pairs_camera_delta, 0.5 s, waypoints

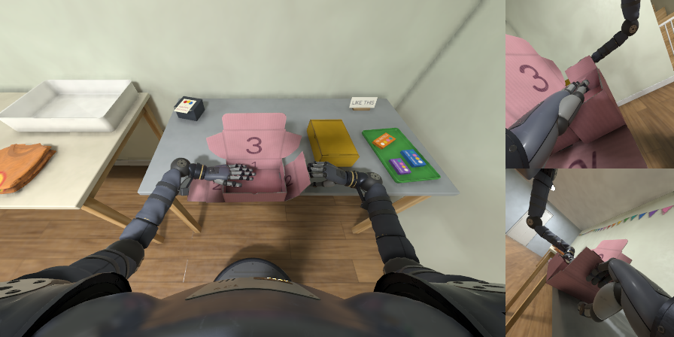R 216 48 667, -77 23 59, -60 -55 -58, 43, tips 15 18 124, 21 76 125, 4 76 125, -13 76 122, -28 78 109. L -77 80 707, 49 57 66, -87 37 33, 29, tips 53 -104 74, 27 -143 97, 4 -154 102, -17 -145 97, -40 -123 85. Base. Head 0 55. Camera 1392, 0 -57 -82

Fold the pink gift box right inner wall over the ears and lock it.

R: position x=-77 y=-17 z=-15 rotation rx=+0.1 ry=-8.6 rz=-12.7 grip=+1 thumb thumb_x=+0 thumb_y=+1 thumb_z=+0 index index_x=+0 index_y=+1 index_z=+0 middle middle_x=+0 middle_y=+0 middle_z=+0 ring ring_x=+0 ring_y=-2 ring_z=+0 little little_x=+0 little_y=-2 little_z=+0 | L: position x=+0 y=+6 z=+5 rotation rx=-0.4 ry=+0.5 rz=-0.3 grip=+1 thumb thumb_x=+1 thumb_y=+0 thumb_z=+0 index index_x=+0 index_y=+0 index_z=+0 middle middle_x=+0 middle_y=+0 middle_z=+1 ring ring_x=+0 ring_y=+0 ring_z=+0 little little_x=+0 little_y=+0 little_z=+0 | base forward=+0 left=+0 turn_left=+0.0
